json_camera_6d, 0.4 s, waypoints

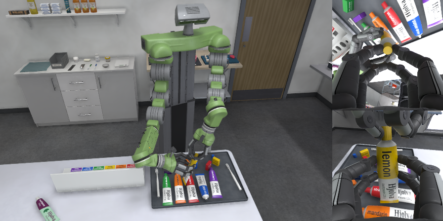R 121 269 1142, 92 19 33, 20 50 -84, 31, tips 18 -24 146, 18 23 146, -18 26 146, -18 -25 146. L 139 216 1101, -31 86 41, 83 45 -33, 12, tips 19 13 146, 18 -14 146, -18 -5 143, -18 5 143. Base. Camera 1005, -1 -84 -55
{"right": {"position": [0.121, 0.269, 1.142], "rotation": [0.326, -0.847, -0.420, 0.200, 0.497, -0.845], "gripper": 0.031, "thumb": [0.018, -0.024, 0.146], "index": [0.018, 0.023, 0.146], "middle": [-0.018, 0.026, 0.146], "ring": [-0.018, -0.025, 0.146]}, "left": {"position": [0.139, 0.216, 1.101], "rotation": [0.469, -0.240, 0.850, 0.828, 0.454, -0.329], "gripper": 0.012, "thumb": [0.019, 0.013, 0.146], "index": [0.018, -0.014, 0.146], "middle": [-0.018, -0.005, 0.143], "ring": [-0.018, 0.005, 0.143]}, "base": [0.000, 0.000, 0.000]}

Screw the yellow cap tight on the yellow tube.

{"right": {"position": [0.121, 0.269, 1.142], "rotation": [0.328, -0.843, -0.426, 0.216, 0.506, -0.835], "gripper": 0.016, "thumb": [0.018, -0.016, 0.143], "index": [0.018, 0.011, 0.142], "middle": [-0.018, 0.010, 0.142], "ring": [-0.018, -0.007, 0.139]}, "left": {"position": [0.131, 0.208, 1.111], "rotation": [0.943, 0.236, 0.235, 0.105, 0.459, -0.882], "gripper": 0.000, "thumb": [0.019, -0.003, 0.138], "index": [0.018, 0.011, 0.134], "middle": [-0.018, 0.010, 0.134], "ring": [-0.018, -0.011, 0.134]}, "base": [0.000, 0.000, 0.000]}
